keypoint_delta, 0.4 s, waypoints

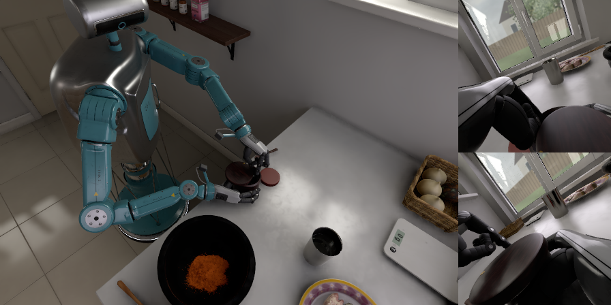R 108 750 503, 71 23 66, 68 0 -73, 94, tips 15 -16 120, 21 93 127, 4 92 126. L 137 691 517, 11 88 -47, -83 34 44, 0, tips 21 -45 81, 17 -47 124, 6 -44 74. Camera 773, 4 75 66, 100 -5 0

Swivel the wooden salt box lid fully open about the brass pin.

R500500500510499489490500511t498510502i500486501m500485499 L490500498483499497483501496t500499500i499500500m500500500
